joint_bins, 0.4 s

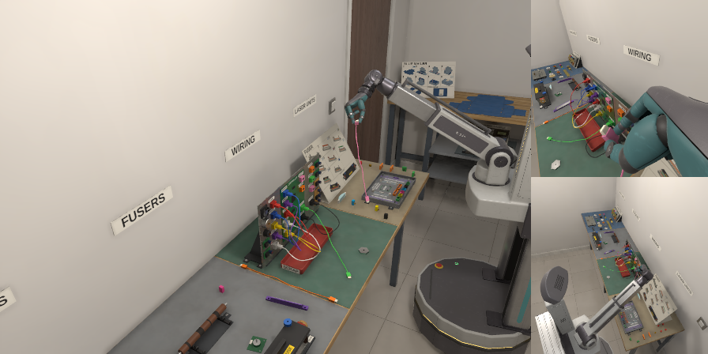R joints -7 121 187 43 -88 7, 659 242 1300, -27 58 -76, 90 43 0, 0, tips 18 34 122, 16 59 122, 7 32 70, -8 29 65, -17 31 57. Torso joints 601. Base. Camera 367 1968 1964, 35 -81 -47, -93 -37 -6

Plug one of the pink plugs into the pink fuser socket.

151 136 99 113 137 149 0 128 129 128 128 128 128 128 128 128 128 128 128 128 128 128 128 128 128 128
